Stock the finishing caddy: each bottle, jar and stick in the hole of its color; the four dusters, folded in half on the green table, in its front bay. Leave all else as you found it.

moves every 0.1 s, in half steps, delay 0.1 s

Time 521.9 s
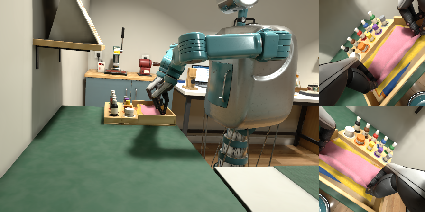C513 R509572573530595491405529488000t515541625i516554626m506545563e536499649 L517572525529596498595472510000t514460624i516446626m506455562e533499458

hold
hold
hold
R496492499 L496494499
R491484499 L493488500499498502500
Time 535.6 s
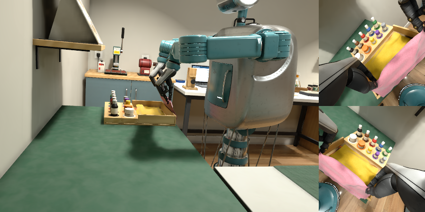C513 R513553574541591495410540485000t515541625i516554626m506545563e538492651 L521556527537593500592463513000t514460624i516446626m506455562e533499457

R481516496498498513500 L486512495498498513500
R479516495496498512500 L483512496497496510500
R479516495496498512500 L483512496497496510500
R481518496498500513500 L485512497498498513500
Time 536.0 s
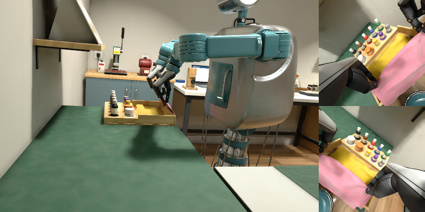C513 R508556573533594493407532483000t515541625i516554626m506545563e538493650 L517559526528596499595472515000t514460624i516446626m506455562e533498457

R480516493497500515500 L486512495498498513500
R480516493497498515500 L483512496496498512500
R479516495496498512500 L482512494496498512500
R477514494496498512500 L482512494496498512500
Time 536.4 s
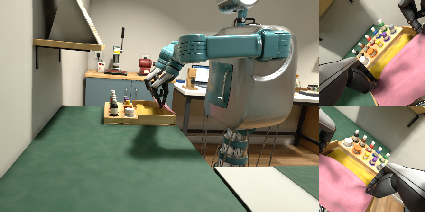C513 R504560572523597492404522482000t515541625i516554626m506545563e537495650 L513561525519598498597481517000t514460624i516446626m506455562e533499458

R477514494496498512500 L483512496496498512500
R477514494498498513500 L482512497496498512500
R478514497498500513500 L482512494499498512500
R479514495495500514500 L482512494499498512500
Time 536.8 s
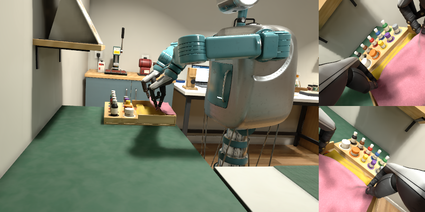C513 R498563571515598490403513480000t515541625i516554626m506545563e537497649 L509564524511599495598490519000t514460624i516446626m506455562e533500459

R477514494496498512500 L483512496497498510500
R479512495497498510500 L485512497496498509500
R481512496497498510500 L483512496496498509500
R482512494497498510500 L483510496499498509500
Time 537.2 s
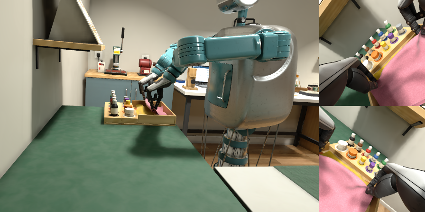C513 R493566570506599488402504479000t515541625i516554626m506545563e536499649 L505567523503600494598498521000t514460624i516446626m506455562e533501460

R480512493496500509500 L483510496499498509500
R479512495497500508500 L483510496499498509500
R481512496499498509500 L485510497497498508500e500498507
R483510496499498509500 L487508498498498506500
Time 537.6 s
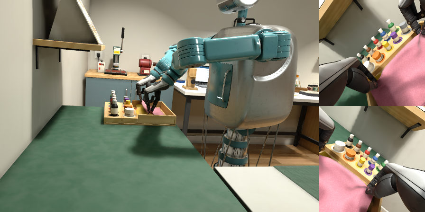C513 R489569568500599486402497478000t515541625i516554626m506545563e535501648 L501569522497600492597505522000t514460624i516446626m506455562e533503460

R488508496498500506500 L490506497498498506500
R491504499 L495504497
R496500499499500502500
hold
